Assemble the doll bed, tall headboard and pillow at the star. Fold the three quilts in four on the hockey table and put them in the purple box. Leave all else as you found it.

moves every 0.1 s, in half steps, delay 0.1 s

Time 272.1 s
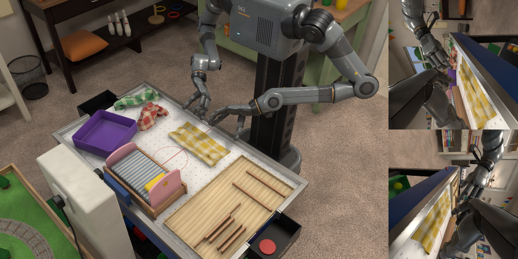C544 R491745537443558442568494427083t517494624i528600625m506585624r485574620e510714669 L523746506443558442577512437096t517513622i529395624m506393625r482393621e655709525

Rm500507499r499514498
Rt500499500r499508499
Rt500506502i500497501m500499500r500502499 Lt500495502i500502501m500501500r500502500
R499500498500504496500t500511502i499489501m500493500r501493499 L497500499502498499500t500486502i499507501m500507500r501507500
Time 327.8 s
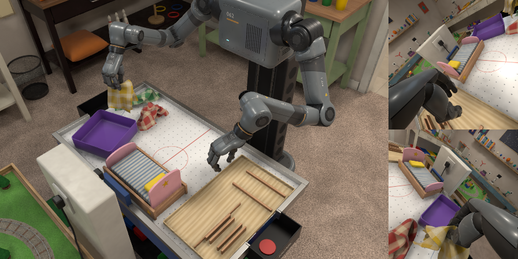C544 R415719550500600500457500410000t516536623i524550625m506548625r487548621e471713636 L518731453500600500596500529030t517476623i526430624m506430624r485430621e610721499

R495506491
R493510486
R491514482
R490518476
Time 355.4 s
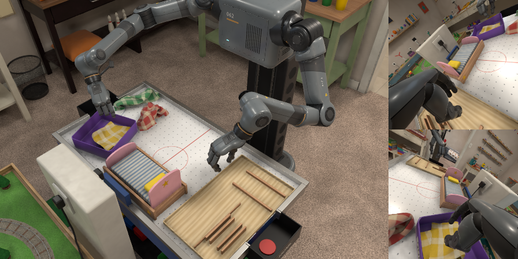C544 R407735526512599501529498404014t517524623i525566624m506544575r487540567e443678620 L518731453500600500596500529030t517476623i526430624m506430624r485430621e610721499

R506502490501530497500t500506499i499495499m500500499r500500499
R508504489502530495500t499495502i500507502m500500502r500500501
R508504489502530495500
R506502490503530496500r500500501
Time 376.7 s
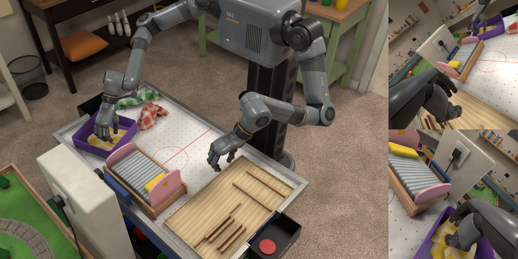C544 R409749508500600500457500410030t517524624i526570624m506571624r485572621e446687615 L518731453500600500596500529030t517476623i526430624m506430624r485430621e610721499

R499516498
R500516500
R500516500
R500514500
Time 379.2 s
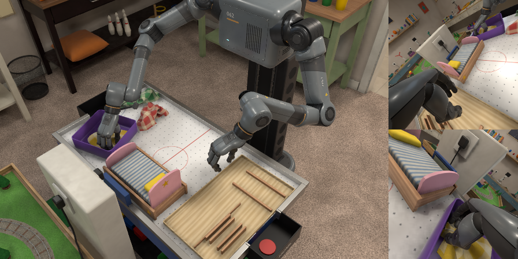C544 R409761506500600500457499410021t517529624i525566625m506566624r486566621e448692612 L518731453500600500596500529030t517476623i526430624m506430624r485430621e610721499

Rt500505500i500495500m500496500r501494500
Rt500505500i500495500m500496501r501494500
Rt500506500i500495500m500496501r501494500
Rt500506500i500495500m500495500r501494500
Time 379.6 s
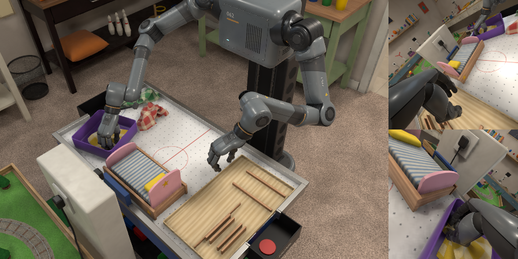C544 R409761506500600500457500410010t517534624i525560625m506562625r486559621e448692612 L518731453500600500596500529030t517476623i526430624m506430624r485430621e610721499

Rt500506500i499495500m500494500r501494500
Rt500506500i499494500m500495500r501494500
Rt500507499i499494500m500495500r501494499
Rt500509499i499493499m500494500
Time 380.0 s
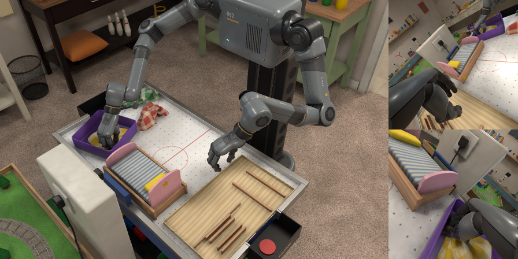C544 R409760506500600500457500410002t517538625i524556626m506557625r487551622e448692612 L518731453500600500596500529030t517476623i526430624m506430624r485430621e610721499

Rt500504499i499492498m500494500
Rt500506498i500495498m500498499r500498500
Rt501517495i499489497m500496498
Rt503527491i499486495m500494497
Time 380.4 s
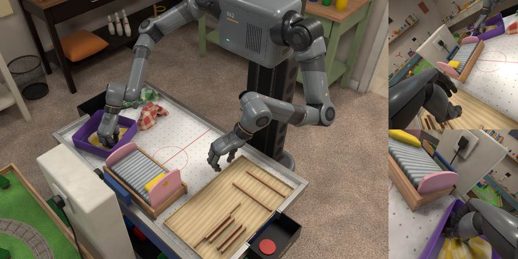C544 R409760506500600500457500410001t516536626i524553626m506553625r487548621e448692612 L518731453500600500596500529030t517476623i526430624m506430624r485430621e610721499

Rt504534487i499483493m500492496
hold
hold
R500498500
R500490500
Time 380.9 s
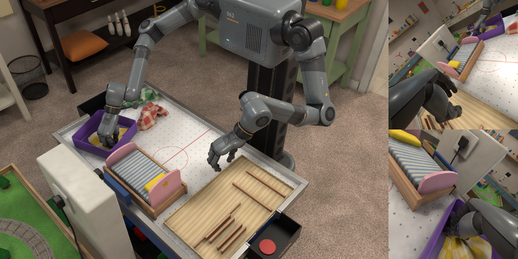C544 R409760507500600500457500410000t516539625i524554626m506554625r487548621e448692612 L518731453500600500596500529030t517476623i526430624m506430624r485430621e610721499

R500480500
R500472500
R500464500
R503460501
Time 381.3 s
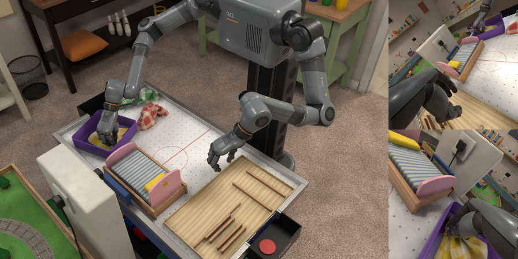C544 R409756507500600500457500410000t516539625i524554626m506554625r487547621e447691613 L518731453500600500596500529030t517476623i526430624m506430624r485430621e610721499

R501458502
R501458502
R501456502
R503456501
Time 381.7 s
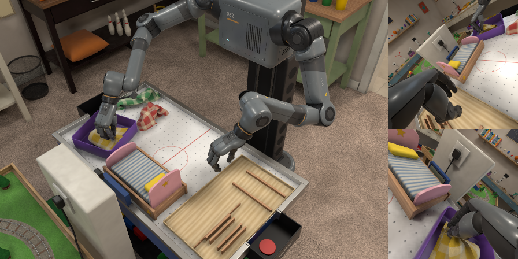C544 R409747507500600500457500410000t516539625i524554626m506554625r487547621e445687615 L518731453500600500596500529030t517476623i526430624m506430624r485430621e610721499

R502456499
R500458500502500499500
R501464502
R501470502e493480504
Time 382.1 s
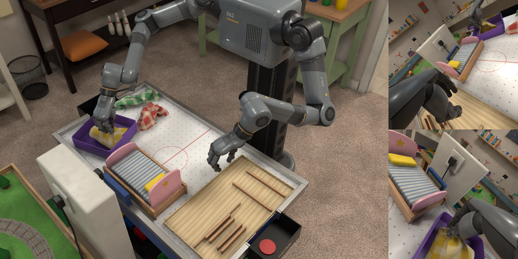C544 R409738507500600500457500410000t516539625i524554626m506554625r487547621e444683616 L518731453500600500596500529030t517476623i526430624m506430624r485430621e610721499

R500476500
R500484500
R500492500
hold
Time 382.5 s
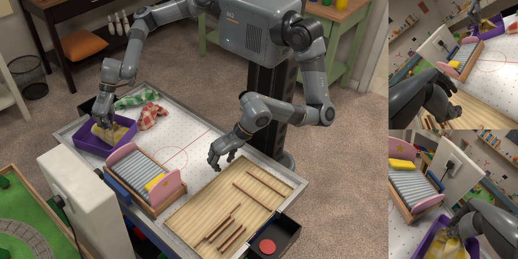C544 R410733507500600500457500410000t516539625i524554626m506554625r487547621e443680617 L518731453500600500596500529030t517476623i526430624m506430624r485430621e610721499

hold
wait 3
R502490504498498501500
R503480505
R502468508496494502500
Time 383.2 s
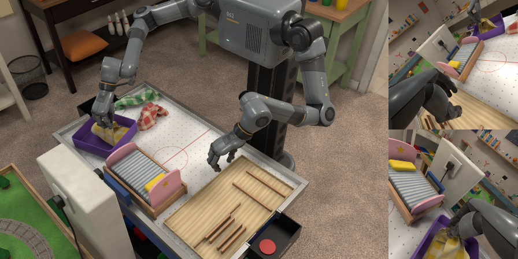C544 R410731508500600500458500409000t516539625i524554626m506554625r487547621e443679618 L518731453500600500596500529030t517476623i526430624m506430624r485430621e610721499

R503458510496492500500
R502448512494490501500
R503438514494486501500
R502436517494486501500
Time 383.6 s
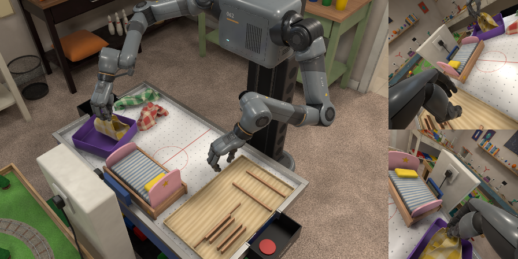C544 R410721510499600495465495406000t516539625i524554626m506554625r487547621e442674623 L518731453500600500596500529030t517476623i526430624m506430624r485430621e610721499

R502434517494486501500
R504434516493486499500
R503434514493486499500
R506434515494486501500
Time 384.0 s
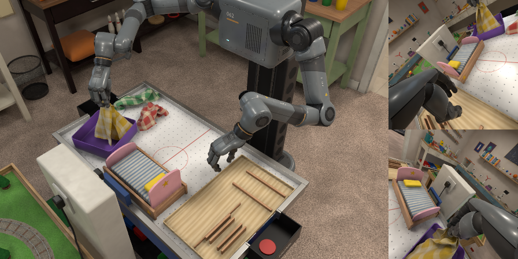C544 R411706514499599490475490404000t515540625i524554626m506554625r487547621e442668628 L518731453500600500596500529030t517476623i526430624m506430624r485430621e610721499

R508436516492486502500
R513436516493486499500e504468521
R515436517492484497500e505466522
R517436516492482497500 Le500500500
